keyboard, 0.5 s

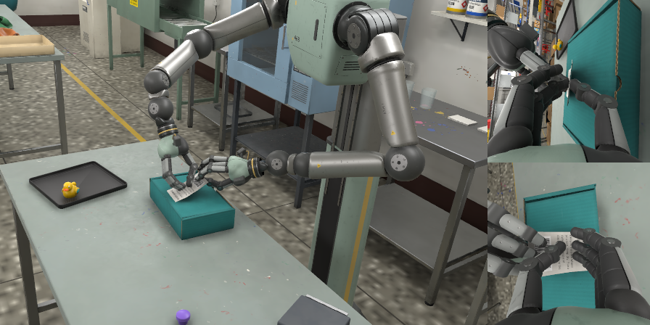R -125 696 1311, 37 82 -45, -87 13 -47, 8, tips 0 -14 145, 23 12 146, 0 12 147, -23 12 147. L -68 690 1342, -93 34 13, 36 91 20, 0, tips 0 9 143, 23 -18 147, 0 -5 145, -23 -18 147. Base. Camera 805, 3 42 90, 100 -8 0

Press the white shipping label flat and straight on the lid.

R> d2 f19 w1 x1
